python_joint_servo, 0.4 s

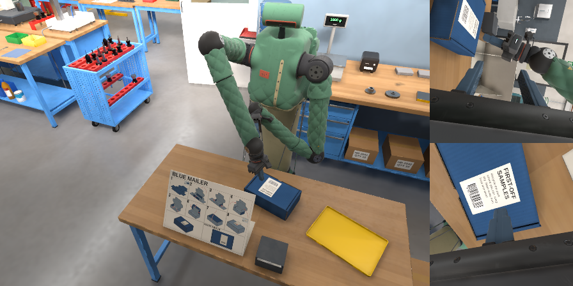R joints 120 -8 -143 101 -39 23 163, 666 191 143, -3 25 -97, 98 -20 -8, 0. L joints 9 15 -58 142 112 106 -50, 488 80 242, 85 48 -21, 26 -3 97, 60. Torso joints 751. Base. Camera 1587 525 1212, -63 -42 -65, -52 85 -4
right.servo_j([2.095, -0.131, -2.498, 1.758, -0.689, 0.400, 2.850])
right.gripper.move(0.000)
left.servo_j([0.150, 0.257, -1.011, 2.482, 1.956, 1.853, -0.867])
left.gripper.move(0.060)
torso.move(0.751)
base.move(0.000, 0.000, 0.000)

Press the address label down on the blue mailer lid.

right.servo_j([2.090, -0.278, -2.540, 1.729, -0.740, 0.332, 2.901])
left.servo_j([0.152, 0.252, -1.011, 2.477, 1.957, 1.854, -0.867])
base.move(0.000, 0.000, -0.001)
